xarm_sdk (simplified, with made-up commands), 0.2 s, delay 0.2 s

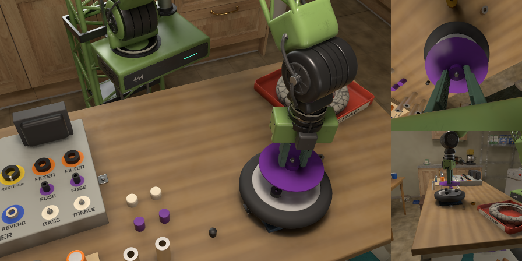R 806 -46 125, 0 0 -100, 58 81 0, 31. Base. Camera 1106 -507 769, -55 40 -73, 58 81 0
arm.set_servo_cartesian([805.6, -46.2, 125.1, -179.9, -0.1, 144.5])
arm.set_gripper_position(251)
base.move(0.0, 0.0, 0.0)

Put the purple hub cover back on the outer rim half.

arm.set_servo_cartesian([805.5, -46.3, 117.4, -179.9, 0.0, 144.5])
arm.set_gripper_position(3)
base.move(-0.1, -0.2, 0.0)
